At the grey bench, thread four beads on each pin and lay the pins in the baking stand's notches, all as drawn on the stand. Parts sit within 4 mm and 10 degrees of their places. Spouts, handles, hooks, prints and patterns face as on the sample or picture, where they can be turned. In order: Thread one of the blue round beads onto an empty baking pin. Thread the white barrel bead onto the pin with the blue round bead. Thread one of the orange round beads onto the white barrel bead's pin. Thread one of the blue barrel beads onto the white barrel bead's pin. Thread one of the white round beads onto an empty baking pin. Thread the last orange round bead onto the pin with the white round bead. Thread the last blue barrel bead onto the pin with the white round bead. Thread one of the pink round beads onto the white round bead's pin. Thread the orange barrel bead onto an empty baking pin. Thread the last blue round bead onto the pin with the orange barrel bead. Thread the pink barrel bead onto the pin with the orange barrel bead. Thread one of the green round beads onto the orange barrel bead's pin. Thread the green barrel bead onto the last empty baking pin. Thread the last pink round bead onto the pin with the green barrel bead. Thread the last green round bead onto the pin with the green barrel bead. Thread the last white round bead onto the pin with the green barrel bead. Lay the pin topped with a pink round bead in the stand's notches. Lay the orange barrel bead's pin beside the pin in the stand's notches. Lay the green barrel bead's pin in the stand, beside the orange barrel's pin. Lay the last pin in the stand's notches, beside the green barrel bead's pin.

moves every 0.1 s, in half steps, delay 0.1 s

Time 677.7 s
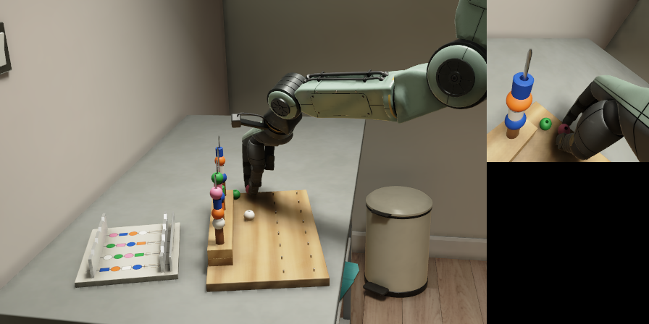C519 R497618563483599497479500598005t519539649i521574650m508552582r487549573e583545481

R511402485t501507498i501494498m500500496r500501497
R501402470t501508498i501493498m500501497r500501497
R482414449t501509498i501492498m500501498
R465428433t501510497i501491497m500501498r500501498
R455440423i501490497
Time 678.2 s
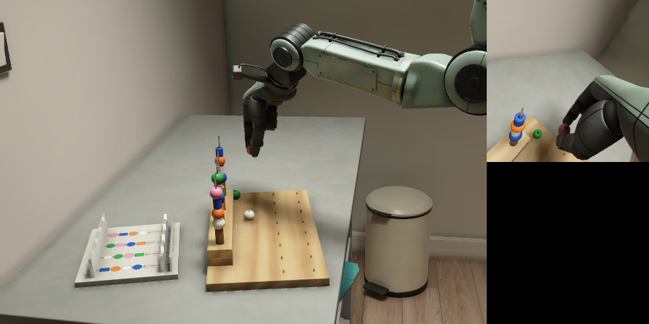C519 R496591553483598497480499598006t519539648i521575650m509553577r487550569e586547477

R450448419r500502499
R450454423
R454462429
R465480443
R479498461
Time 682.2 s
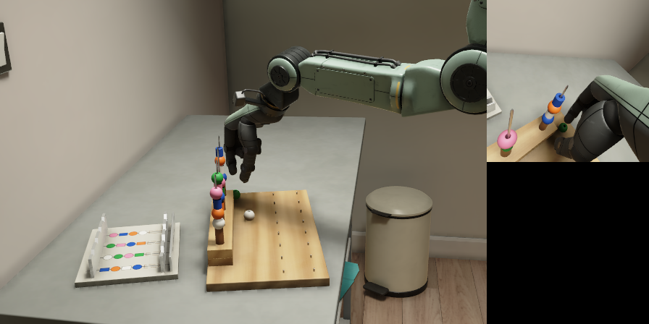C519 R490611557486598490445501584015t520532649i520581650m508552589r487549580e582545483

R493536528502488501500
R496530509502496501500
R498516499
hold
hold
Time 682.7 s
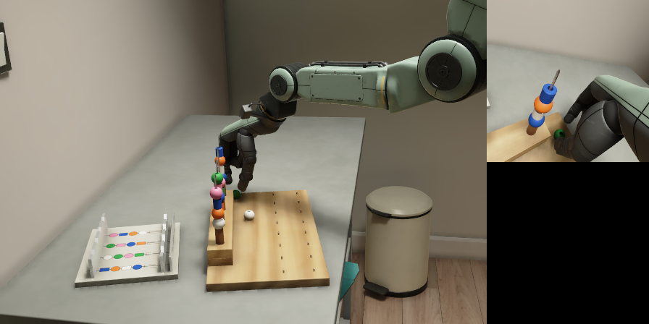C519 R489617561486598489440500580015t520532649i520581650m508552589r487549580e580544487

hold
R497508501
R497516501
R500520500
R499522502t500501500i500497500
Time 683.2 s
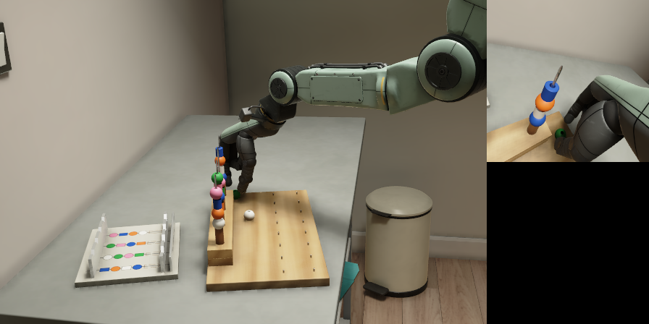C519 R489619561486598489440500580015t520532649i520581650m508552589r487549580e579544487

R499520502t500505500i501494500
R497516501500498500500
Rt500504500i501494500
R500502500t500504500i501494500
hold
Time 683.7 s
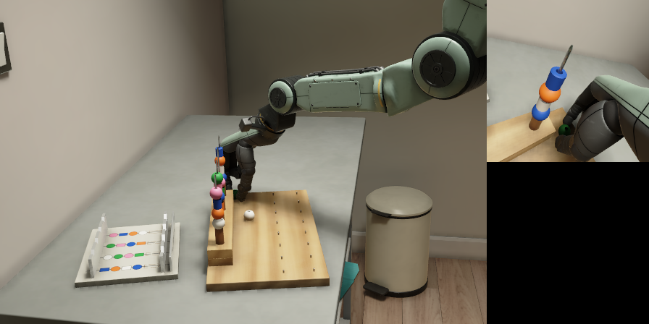C519 R488623561486598489440500580008t520536649i521575651m508552589r487549580e578543489

Rt500503499i500496499
Rt500507498i500493497m500500497r500500497
Rt501510497i501490496m500500496r500500496
R500498500
R500482500t501511497i502490497m500500496r500500497
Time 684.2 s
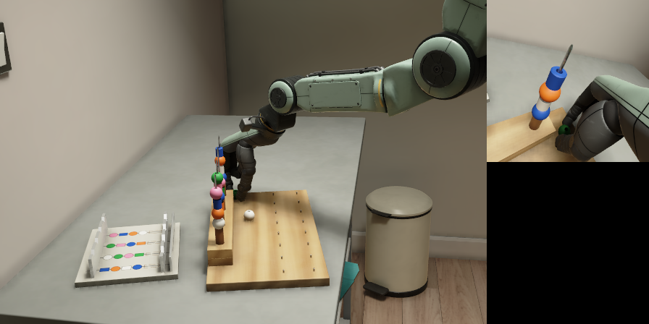C519 R488623561486598489440500580006t520537649i521572650m508552586r487549577e578543489

R502460501500502500500m500500496r500500497
R507430499500508500500m500500496r500500497
R514406498500516500500m500500496r500500497
R518394495501520498500m500500496r500501497
R516392490501524498500
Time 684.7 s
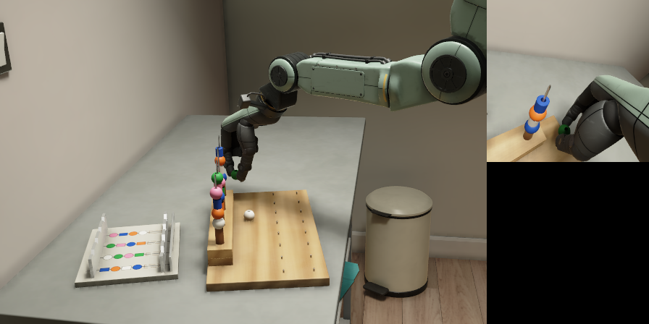C519 R491603561485599491448500586006t520537648i522573650m508553580r487549572e582545484

R508398473498528499500m500500497r500501497
R495408454498532499500
R481430429498532499500m500501498r500501497
R469452412499530497500
R462474407499526497500
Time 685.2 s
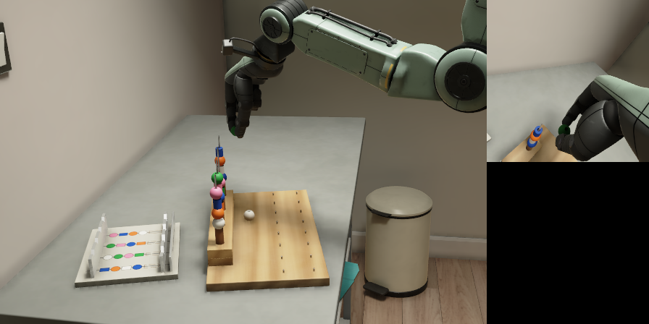C519 R489581546483598496475500597006t520537648i522573650m508553577r487551568e582546478

R461490413500522500500
R472504433500516500500
R485510457498508499500
R494508480498504499500
hold
